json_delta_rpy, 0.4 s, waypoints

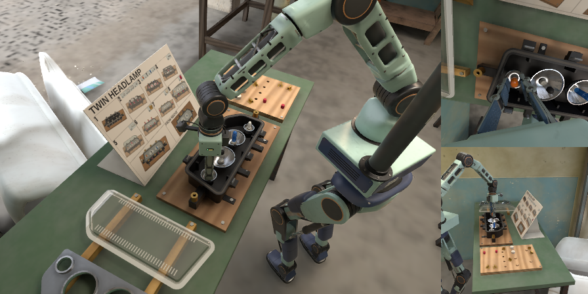R 197 511 73, 0 -1 -100, 88 -48 1, 28. Base. Camera -259 779 765, 56 -37 -74, -49 -87 6

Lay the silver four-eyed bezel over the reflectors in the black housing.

{"arm": {"position": {"x": 0.2, "y": 0.2, "z": 44.8}}, "base": {"forward": -0.2, "left": 0.0, "turn_left": 0.0}}
